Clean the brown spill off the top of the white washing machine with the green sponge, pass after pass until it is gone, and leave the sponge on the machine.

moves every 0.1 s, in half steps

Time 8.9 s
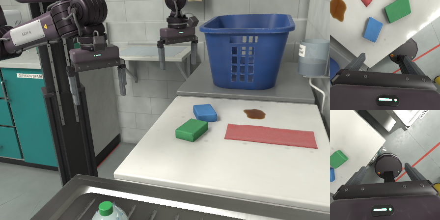C522 R454566435500600500411500454110e377534476 L507566508500600500411500454110e526462570

R496498500 L498498502500500500482
L500498496498506500500
L501500486498516498500
R498500502 L504502474496524496500
L509502465494528496500e488574503
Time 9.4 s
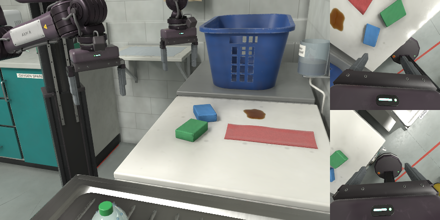C522 R454566435500600500411500454110e377534476 L508566503501600497406500467092e524472572

L509504459494532498500e495554490
L509504457494534498500e497548482
L507502455494532498500e499540480
L507502455494532498500e502528478
L509504457494532498500e504520476
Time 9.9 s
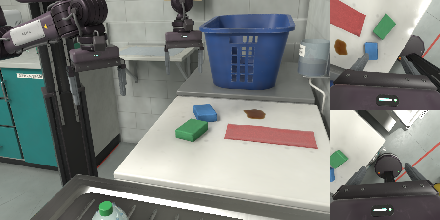C522 R454566435500600500411500454110e377534476 L512568490500600491400500499092e524483568

L509504459492532499500e500522476
L509502457492532501500e502518476
L507504457494532500500e506514471
L507504457494532500500e504518470
L507502457494532500500
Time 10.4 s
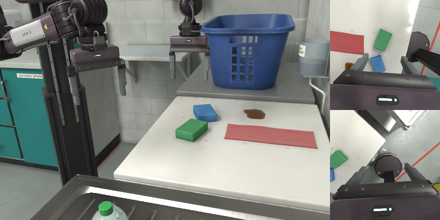C522 R454566435500600500411500454110e377534476 L514569479496599486404500527092e525488561

L505502462492532503500
L504502470492532503500
L502500478494528502500e505500482
L499500486496524502500e507492481
L499498492496518500500e501500490
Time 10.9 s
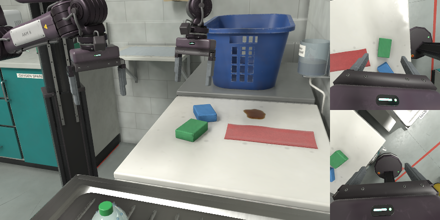C522 R455566435500600500411500454110e377534476 L516570471489598483416500554092e525490556

Le500502496
hold
hold
hold
hold
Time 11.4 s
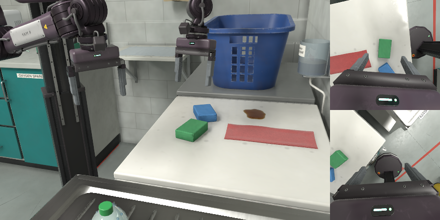C522 R454566435500600500411500454110e377534476 L516570471488598482417500556092e525490556

L496498502
L494496502
hold
hold
hold
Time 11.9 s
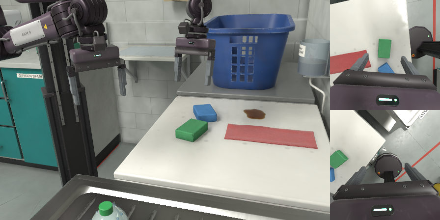C522 R454566435500600500411500454110e377534476 L516570471488598482417500556092e525489556

R498502500 L498504502
R498516500e504516498 L498516502e500522496
R496532500e504534498 L496532500e500540494
R496544502e502542500 L496544500e500548494
R498548500e502540500 L498548500e500546494
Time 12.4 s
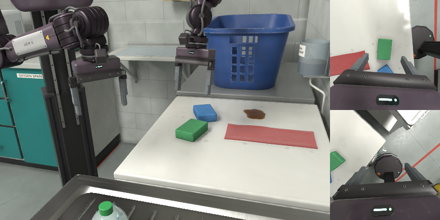C522 R455574435500600500411500454110e377540476 L516578471488598482417500555092e525496556

R496546500e502540500 L496544502e500544496
R496542502e502540500 L496540502e500544496
R496538502e504540498 L498538502e500544496
R498536502e504540498 L498536500e500544496
R498528500e506538496 L498528500e502540496
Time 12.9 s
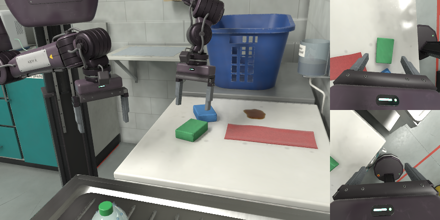C522 R454586435500600500411500454110e377552477 L516590471488598482417500556092e525508556

R498514500e506526496 L496514500e502528496
hold
hold
hold
hold
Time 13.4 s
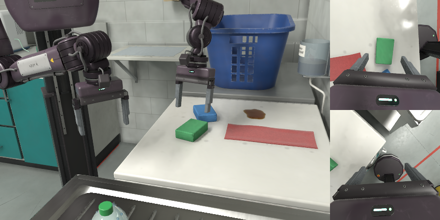C522 R454587435500600500411500454110e377555476 L516591471488598482417500556092e525511556

L498514500
L498530498502500500500
L496546498
L494554496
L494552496
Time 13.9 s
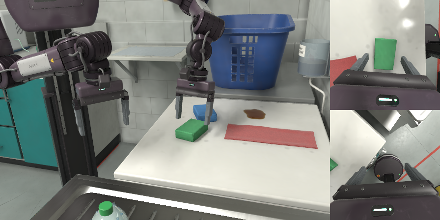C522 R455587435500600500411500454110e377555476 L515602470488598483417499556092e524516554

L496542498
L496528500
L496516500
L496508498
hold
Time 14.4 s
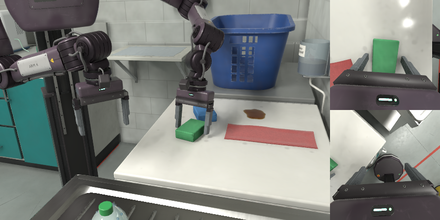C522 R454587435500600500411500454110e377555476 L515608469488598483417500556092e522519552

hold
hold
L498496502500500500460
L498496502498500500460
L498496500498500498460
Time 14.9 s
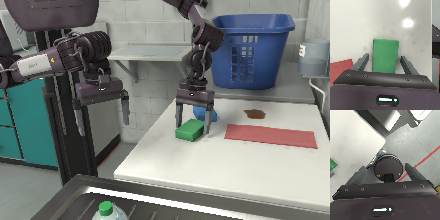C522 R454587435500600500411500454110e377555476 L515608469488598483417500556090e522519553

L498496502500500498460
L498498500500500500460
L498498500500500500490
L496498500500500500490
L496498502500500500490
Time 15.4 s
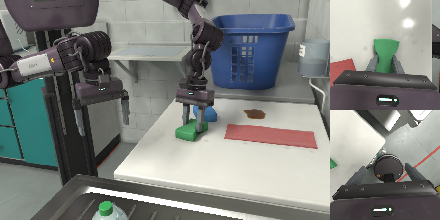C522 R454587435500600500411500454110e377555476 L515608469489598482417500556038e522518553

L498488502500500500490
L500474502500498500500
L504456506500490500500
L513446511500484500500
L511464511
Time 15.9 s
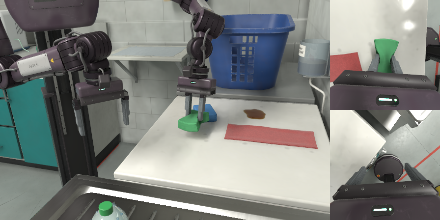C522 R455587435500600500411500454110e377555476 L517598471490598481413501549031e524514555

hold
hold
L515488513500494500500
L534478528500488500500
L553474542500484500500
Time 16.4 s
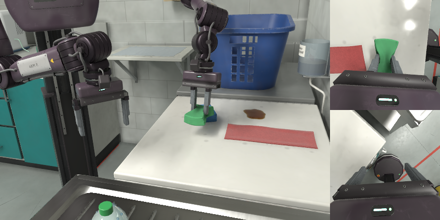C522 R455587435500600500411500454110e377555476 L523595475491598481410500544031e525510559

L566476553500482500500
L576482559500480500500
L583488562500480500500
L585494562500480500500
L581504562500480500500
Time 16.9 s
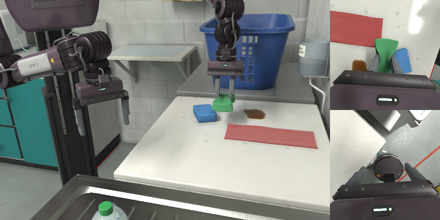C522 R454587435500600500411500454110e377555476 L546592492494598480403499525031e526494568

L574524559500480498500
L564544549500480498500
L543554533500480500500
L519556517500482500500
L505544508500486498500
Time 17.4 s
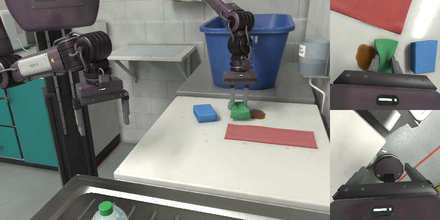C522 R455587435500600500411500454110e377555476 L559604501497598479400499509031e525496569

L498526502500492498500
L496510500
hold
L496502502
hold
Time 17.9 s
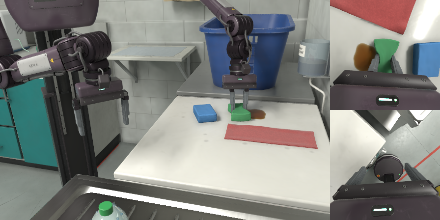C522 R454587435500600500411500454110e377555476 L559607501499598479400500505031e525499568

L498502502
L510500499502498500500
L526498496
L542498495
L554498496
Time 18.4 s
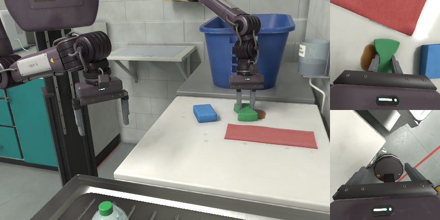C522 R454587435500600500411500454110e377555476 L566608500499598479400500504031e525503566

L560500498
L564500497
L562498499
L557498506
L545500519
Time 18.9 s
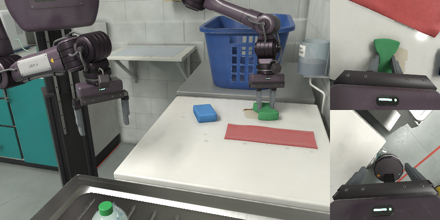C522 R454587435500600500411500454110e377555476 L583608501498598479400499504031e526511553

L530500532
L501500540
L471500542
L444498534
L429498521
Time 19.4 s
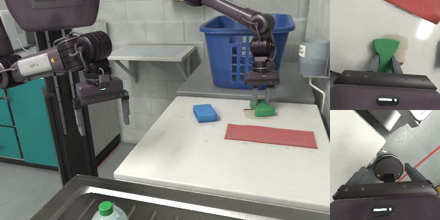C522 R455587435500600500411500454110e377555476 L579608509500598480400501504031e525507561

L422500510
L422500506
L427500511
L433500523
L443502540
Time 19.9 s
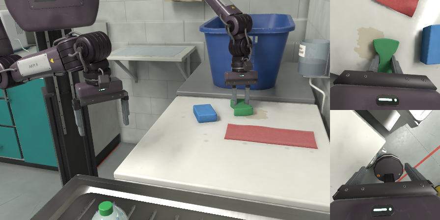C522 R454587435500600500411500454110e377555476 L562608513500598479400501504031e525492571

L454502552
L466500553
L477500544
L488500527
hold
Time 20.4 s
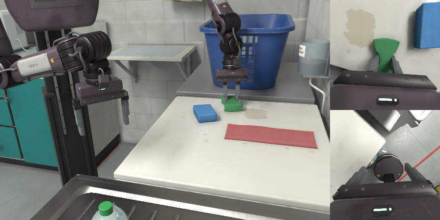C522 R454587435500600500411500454110e377555476 L557608523499598479400500504031e525479571

hold
hold
L494500502502500502540
L494498502502500502540
L494496504500502500540
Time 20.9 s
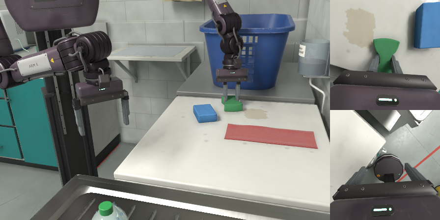C522 R455587435500600500411500454110e377555476 L557608523499598480400500504031e525479571

L494494504500502500540
L494484502500500500540
L496468498500500500531
L494450496
L487434493
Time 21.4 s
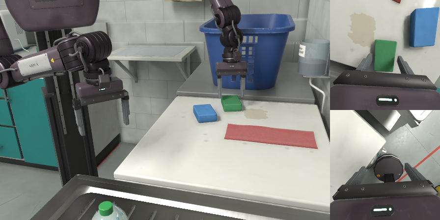C522 R455587435500600500411500454110e377555476 L556600523499598480400500505075e525472570

L477422486
L468420478
L466434472
L466450474
L472466480
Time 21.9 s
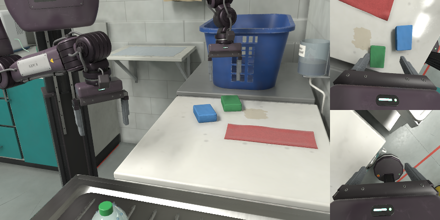C522 R454587435500600500411500454110e377555476 L548583517499598480400500505086e520455569

L481478487
L490488495
hold
L496498500
hold
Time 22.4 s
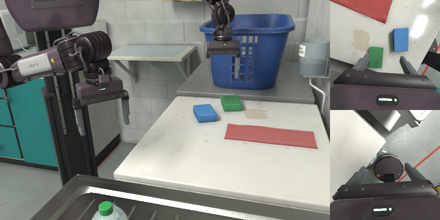C522 R455587435500600500411500454110e377555476 L546580515498598480400499505086e519453569

hold
hold
hold
hold
hold
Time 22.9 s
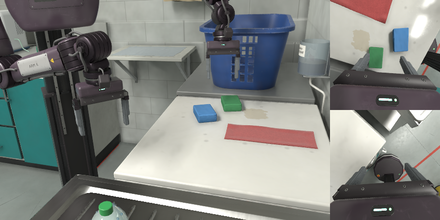C522 R454587435500600500411500454110e377555476 L546580515498598480400499505086e519453569

hold
hold
hold
hold
hold
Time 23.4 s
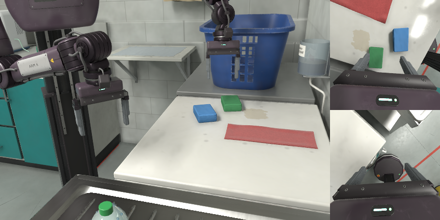C522 R454587435500600500411500454110e377555476 L546580515498598480400499505086e519453569

hold
hold
hold
hold
hold
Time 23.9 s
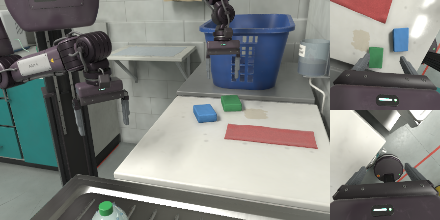C522 R454587435500600500411500454110e377555476 L546580515498598480400499505086e519453569

done
